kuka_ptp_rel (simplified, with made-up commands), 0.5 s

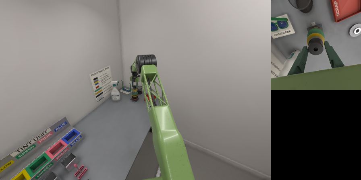R joints -3 56 65 0 59 -139, 1076 61 201, 0 0 -100, -61 -79 0, 52. Torso joints 728. Head -7 33. Camera 29 184 851, 83 -10 -55, -12 -99 0

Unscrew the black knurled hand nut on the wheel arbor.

PTP_REL {A1 -0.02, A2 0.07, A3 -0.02, A4 -0.13, A5 -0.06, A6 44.52}
